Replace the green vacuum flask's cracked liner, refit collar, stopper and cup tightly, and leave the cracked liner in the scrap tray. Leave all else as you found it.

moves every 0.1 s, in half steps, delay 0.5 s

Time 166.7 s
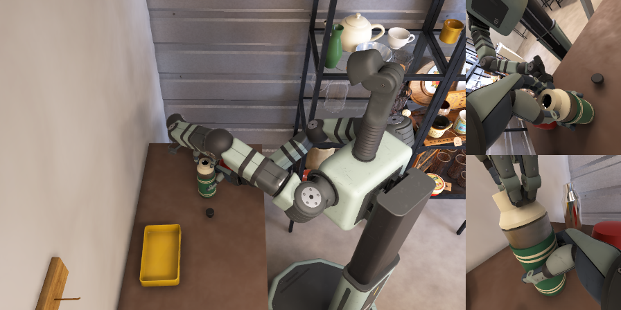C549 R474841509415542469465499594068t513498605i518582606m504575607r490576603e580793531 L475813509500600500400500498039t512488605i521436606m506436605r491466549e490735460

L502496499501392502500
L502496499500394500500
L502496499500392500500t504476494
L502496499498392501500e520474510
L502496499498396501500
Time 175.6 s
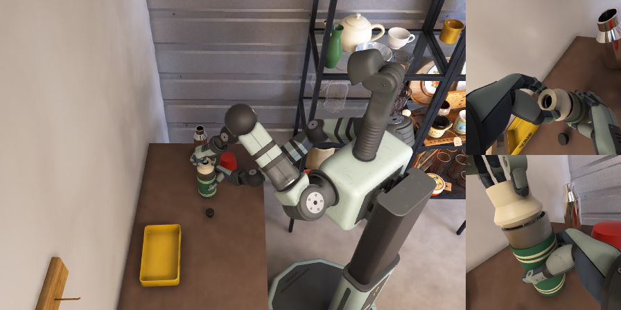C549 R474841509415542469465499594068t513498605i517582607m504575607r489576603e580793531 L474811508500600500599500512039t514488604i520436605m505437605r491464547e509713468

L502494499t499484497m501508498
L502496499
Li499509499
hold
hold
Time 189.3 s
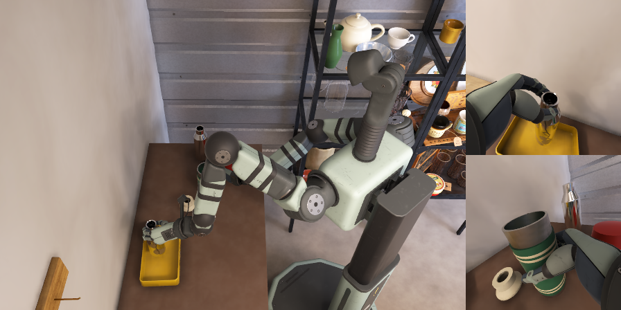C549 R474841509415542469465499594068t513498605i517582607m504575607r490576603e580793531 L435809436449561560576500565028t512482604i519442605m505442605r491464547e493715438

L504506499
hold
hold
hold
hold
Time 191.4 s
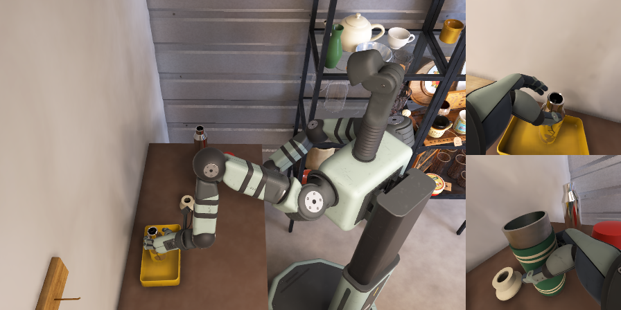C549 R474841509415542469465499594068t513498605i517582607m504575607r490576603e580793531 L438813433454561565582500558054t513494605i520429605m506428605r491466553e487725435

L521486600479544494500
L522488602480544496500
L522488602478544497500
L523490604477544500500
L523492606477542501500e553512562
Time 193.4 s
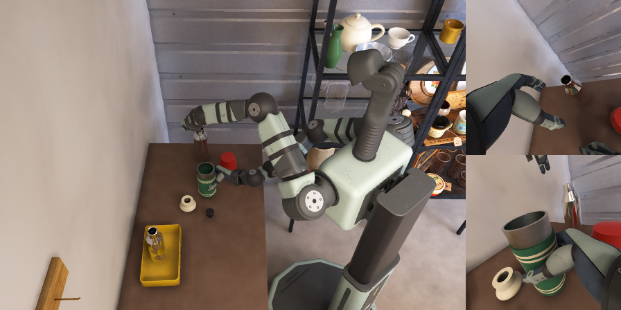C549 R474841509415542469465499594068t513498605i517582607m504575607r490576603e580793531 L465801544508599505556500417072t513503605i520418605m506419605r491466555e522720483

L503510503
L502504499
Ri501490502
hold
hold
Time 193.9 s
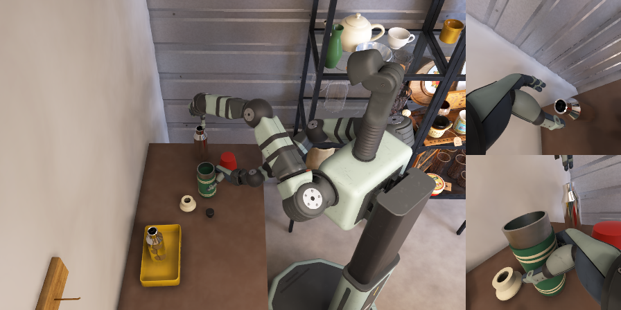C549 R474841509415542469465499594068t513498605i517582607m504575607r490576603e580793531 L467804557500600500539500408072t513503605i520418605m506419605r491466555e521729487

hold
hold
hold
L503498497
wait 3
L501516496t500497500i500503500m500503500
L499532492t500494500i500507500m500507500
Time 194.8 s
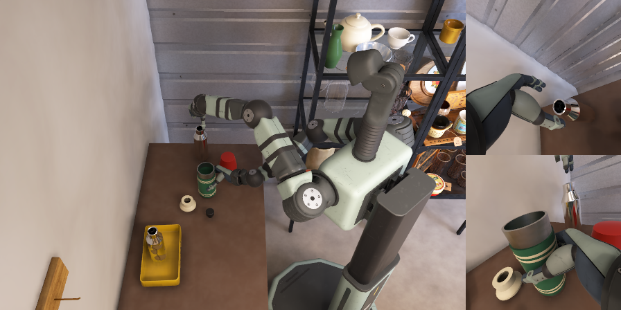C549 R474841509415542469465499594068t513498605i518582607m504575607r490576603e580793531 L467805558500600500539500408072t513503605i520418605m506419605r491466555e520730487

L499540492t500491500i500510500m500510500
L501540496t500495500i500501500m500503500
L501532497t500494500i500503500m500503500
L502520499t500501500
Lt500498500i500504500m500505500
L503502497i500501500m500501500
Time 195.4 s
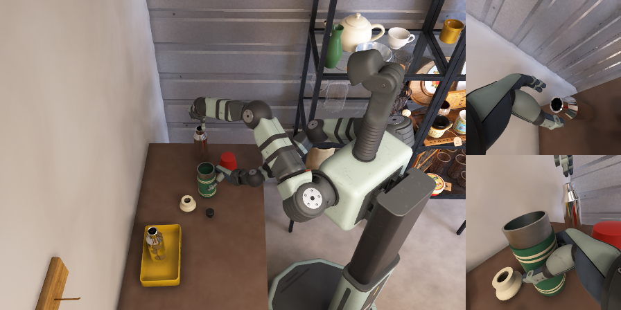C549 R474841509415542469465499594068t513498605i518582607m504575607r490576603e580793531 L467810556500600500539500408063t513499605i520423605m506423605r491466555e519732488

Lt500491499i500503500m500504499r500500499
Rt500527501 Lt500501500i500501500m500502500r500500501
Lt500499500i500503500
Lt500497500i500505500m500504500r500500501
Lt500496500m500505500
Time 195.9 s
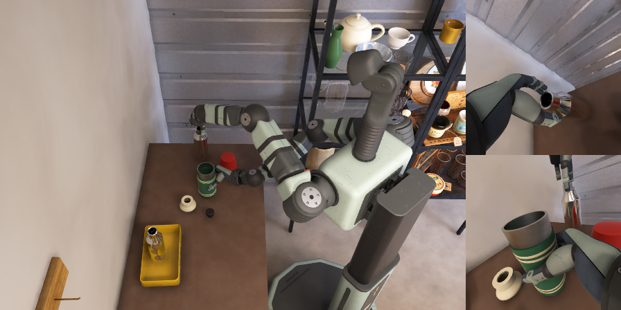C549 R474841509415542469465499594068t513498605i518582607m504575607r490576603e580793531 L466816556500600500539500408054t513494605i520428605m506428605r491466555e519735489

Lt500496500i500505500m500505500
Lt500496500i500505500m500505500
Lt500496500i500505500m500505500
Lt500496500i500505500m500505500
Lt500496500i500506500m500505500
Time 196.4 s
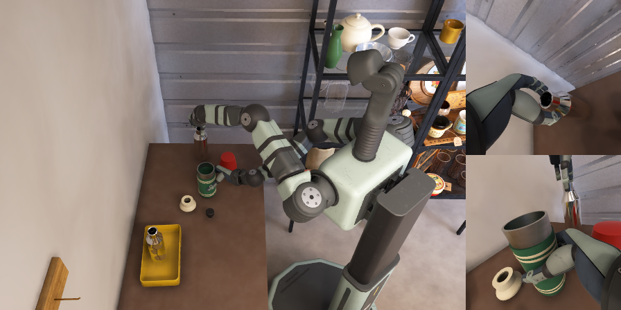C549 R474841509415542469465499594068t513498605i518582607m504575607r490576603e580793531 L466816556500600500539500408045t513490605i520432605m506433605r491466556e519735489

Lt500496500i500506500m500505500
Lt499500500i500501500m500505500
Lt500493499i499503499m500503499r500500499
Lt501484496i499507498m499505497r500500497
Lt502479495i499509498m499507497
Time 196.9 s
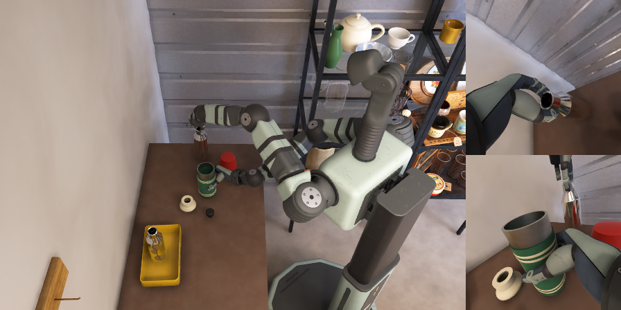C549 R474841509415542469465499594068t513498605i518582607m504575607r490576603e580793531 L467816556500600500539500408031t513484605i520440606m506441605r491466556e519735489

L504488499t502484496i499507498m500506497
L504470499t501484497i499509498m500507498r500500498
L502444495m500508498r500500498
L504418488500498500500t501484496r500500498
L506406479500496500500t502481495i499510497m500509497r500500498
L508404468500494500500t502479494i498511497m500510496r500500498
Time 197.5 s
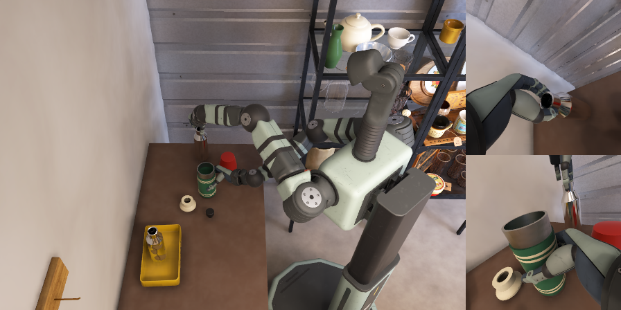C549 R474841509415542469465499594068t513498605i518582607m504575607r490576603e580793531 L467816556500600500539500408027t513482604i520442605m505443605r491466553e519735489

L510412454500494500500t502478494i498512497r500499498
L512420443500494500500r500499498
L515430432500494500500r500499498e529436461
L513440421498492501500e524434447
L515452415498492501500e524440445
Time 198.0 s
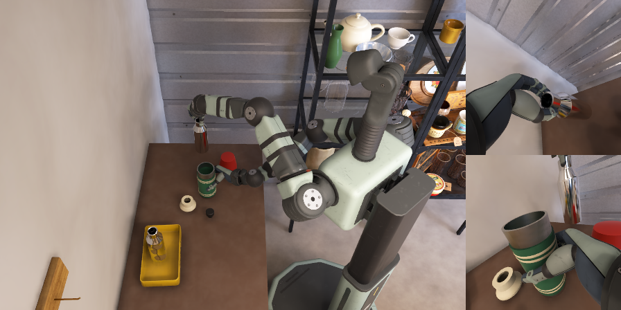C549 R474841509415542469465499594068t513498605i518582607m504575607r490576603e580793531 L467800554500600500541500409027t513482605i520442605m505443605r491466551e522725486

L518464409500494500500e529452454
L516474410500494500500r500499499
L515482415498494501500
L513492428497496499500
L512502441
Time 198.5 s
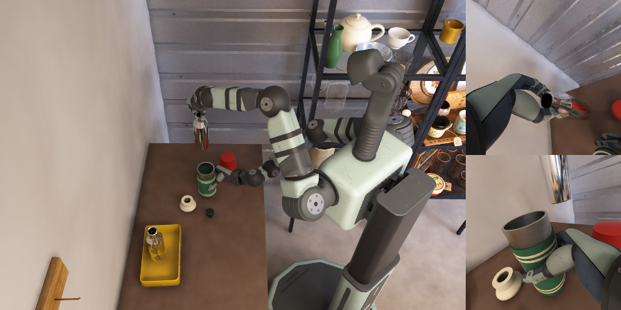C549 R474841509415542469465499594068t513498605i518582607m504575607r490576603e580793531 L470778535500600500547500412027t513482605i520442606m505443605r491465548e533702471

L508510461500498500500
L505514484
L503512497
L503506501
L502502499
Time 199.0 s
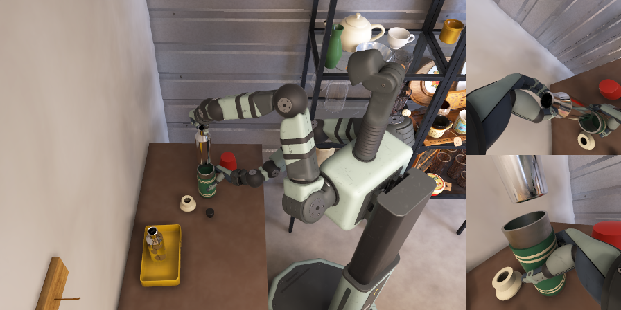C549 R474841509415542469465499594068t513498605i518582607m504575607r490576603e580793531 L474774512500600500552500414027t513482605i520442606m505443605r491464547e540694462

hold
L504498499
hold
hold
hold
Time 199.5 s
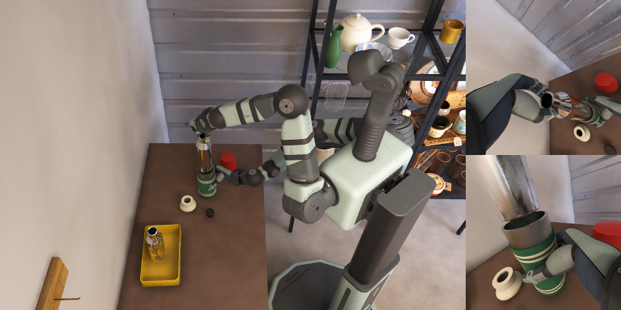C549 R474841509415542469465499594068t513498605i518582607m504575607r490576603e580793531 L474777509500600500552500415027t513482605i520442606m505443605r491464547e540694462

hold
L502500499499502498500
L502504499499504498500
L502506499502510499500
L503504501502516499500
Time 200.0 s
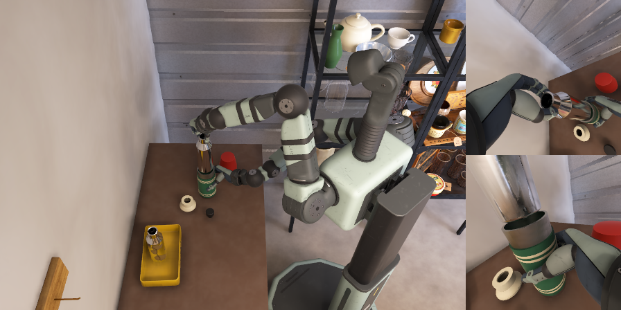C549 R474841509415542469465499594068t513498605i518582607m504575607r490576603e580793531 L474777509500600500552500415027t513482605i520442606m505443605r491464547e540694462

L502504499500524500500
L502506499500530500500
L503506501500534500500
L504506501500536500500
L504506501500536500500
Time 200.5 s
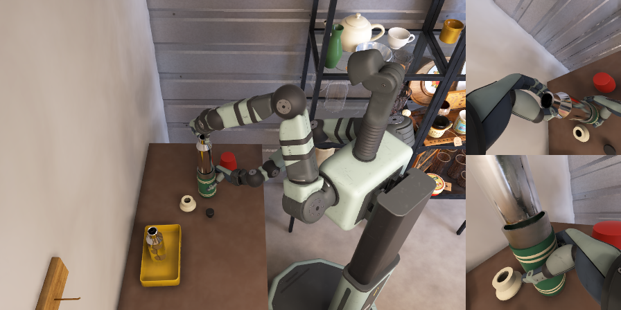C549 R474841509415542469465499594068t513498605i518582607m504575607r490576603e580793531 L474778509501600501547500412027t513482605i520442606m505443605r491464547e536694461

L504506499500534500500
L504506499500534500500
L504506501500532500500
L504506501500522500500
Ri499489502m500488498 L504504501500512500500
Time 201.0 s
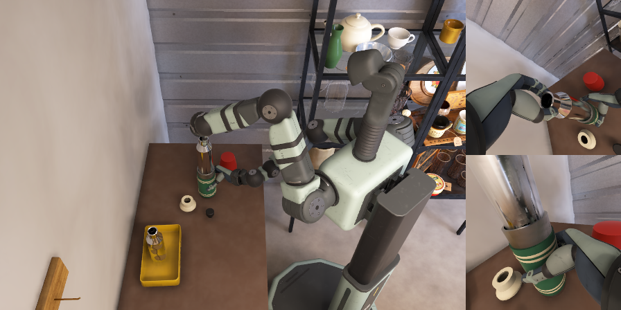C549 R474841509415542469465499594068t513498605i518582607m504575607r490576603e580793531 L474780509501600500519500402027t513482605i520442606m505443605r491464547e526696459

hold
hold
hold
hold
hold
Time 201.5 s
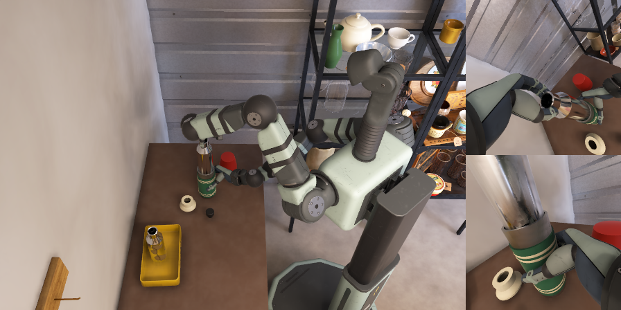C549 R474841509415542469465499594068t513498605i518582607m504575607r490576603e580793531 L474783509501600499492499400027t513482605i520442606m505443605r491464547e519700458

L503498501t503478494
hold
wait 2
L504514499
L504534499
L503550501
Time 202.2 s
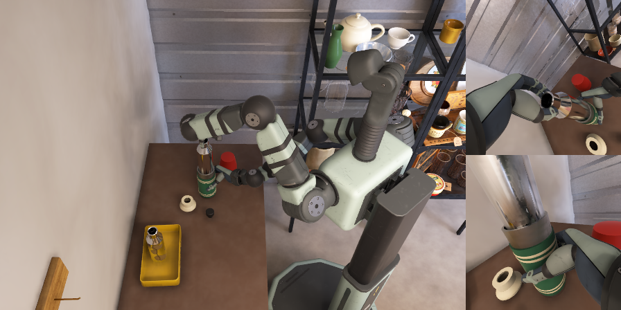C549 R474841509415542469465499594068t513498605i518582607m504575607r490576603e580793531 L474783509501600499491499400027t513482605i520442606m505443605r491464547e519700458

L503558501
L504562499
L504564499
L504562499
L504558499
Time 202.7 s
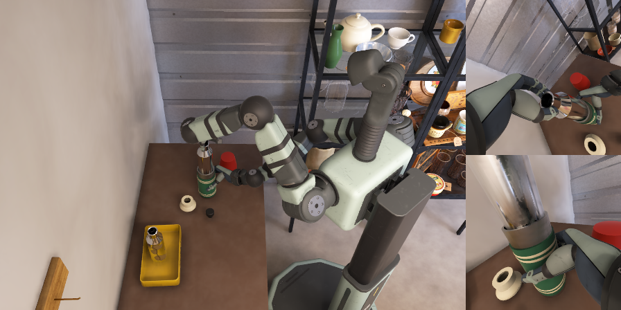C549 R474841509415542469465499594068t513498605i517582607m504575607r490576603e580793531 L474790509501600499491499400027t513482605i520442606m505443605r491464547e516703460

L504548499
L502536499
L502526499
L504518499
hold
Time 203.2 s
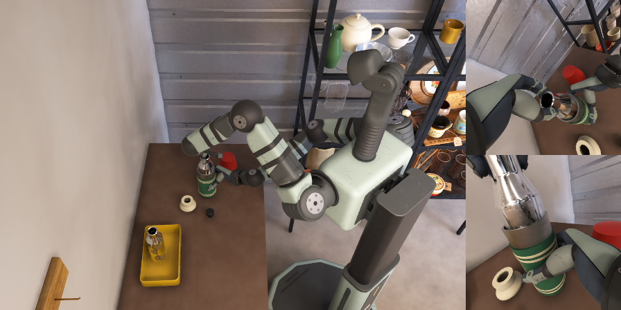C549 R474841509415542469465499594068t513498605i517582607m504575607r490576603e580793531 L474806509501600499491499400027t513482605i520442606m505443605r491464547e511709465

hold
hold
Rt498527501i500490502
L503500501t501483496i499509498m500507498
Lt500494499i500503499m500503499
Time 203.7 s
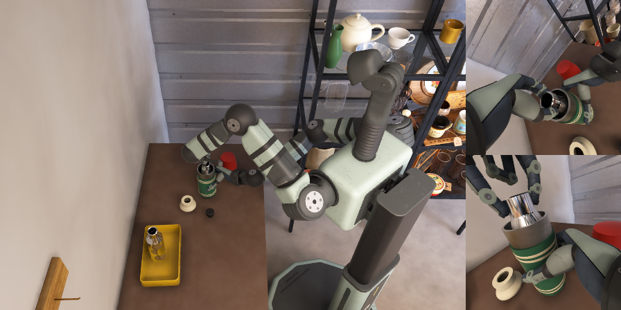C549 R474841509415542469465499594068t513498605i517582607m504575607r490576603e580793531 L474815509501600500491500400027t513482605i520442606m505443605r491464547e507715467

L502500499500496500500t500501500i500499500m500499500
L504500499500494500500
L504500499500494500500t500501500i500499500m500499500
L502500499500494500500i500499500m500499500
Lt500503500i500497500m500497500
L503498501501496502500t500506500i499493500m500492500r500501502e505504509
L504494501501494502500t500508500i499491500m500489500r500502505
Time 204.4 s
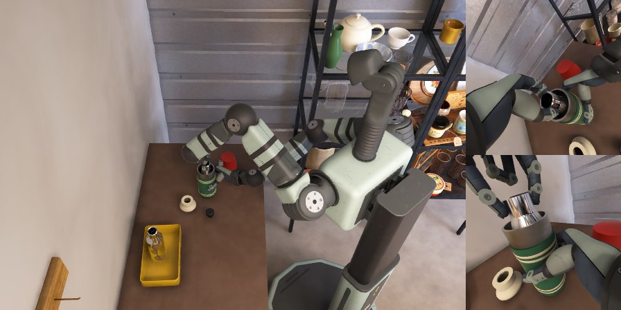C549 R474841509415542469465499594068t513498605i518582607m504575607r490576603e580793531 L474815509501600499493499400030t513484605i520441606m505442605r491464547e508715467

L504478499500494500500t500509500i500490500m500488500r500502507
L499460496500494500500t500510500i500489500m500489500
L481460481500482500500t500511500i500489500m500489500r500500504
L462472462500470500500t500511500i500489500m500489500
L447504448500456500500t500508500i500491500m500491500
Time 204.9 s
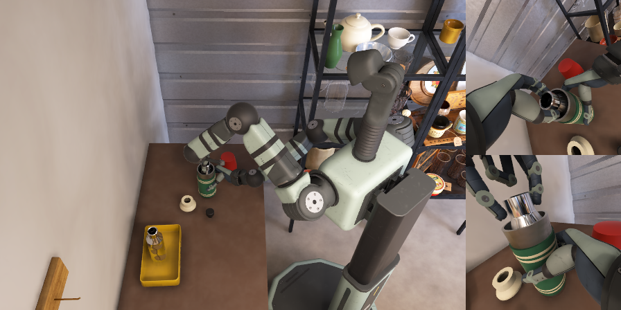C549 R474841509415542469465499594068t513498605i518582607m504575607r490576603e580793531 L474815509501600500498500400039t513488605i520436606m506437605r491465548e508715468

L443538445500446500500r500500501
L450566452501442502500
L462580462499444503500
L477584476498446501500
L487584486501448502500
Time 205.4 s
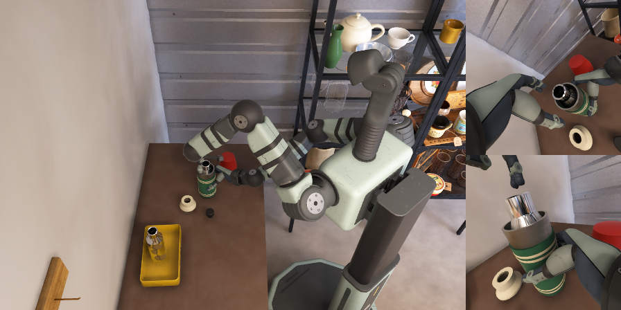C549 R474841509415542469465499594068t513498605i518582607m504575607r490576603e580793531 L467808502501600500521500402075t513505605i520417606m506418606r491466555e510709463

L495572491501462502500
L501556496498476501500
L501538497498488501500
L502522499501496502500
L502512499
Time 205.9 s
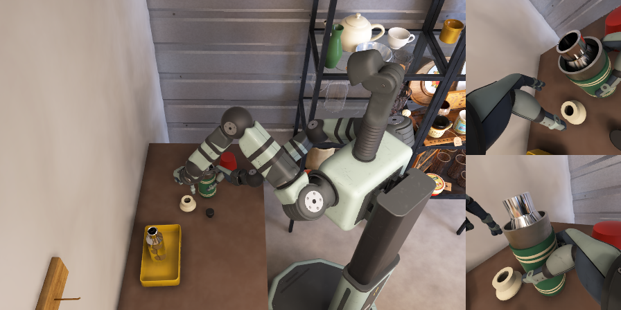C549 R474841509415542469465499594068t513498605i518582607m504575607r490576603e580793531 L457827493501600500564500423078t513506605i520415606m506415606r491466555e505718467

hold
hold
hold
hold
L504512499t500497500i500501500m500503500
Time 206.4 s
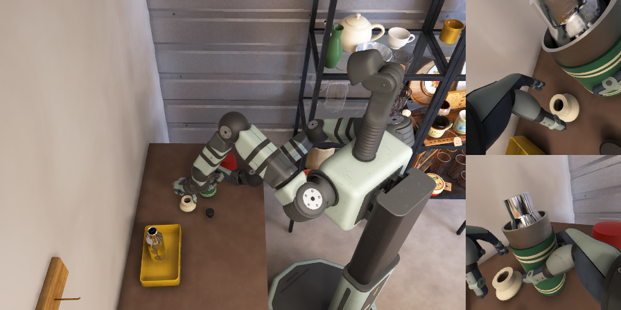C549 R474841509415542469465499594068t513498605i518582607m504575607r490576603e580793531 L456840492500600500576500435078t513506605i520415606m506415606r491466555e502728473

L503526497t500494500i500504500m500506500
Rt500527501i501489502 L503532497t500496500i500507500m500505500
L503532497t500497500i500508500m500504500
L503524497t500497500i500502500m500504500
L502514499t500496500i500502500m500504500
L503506501
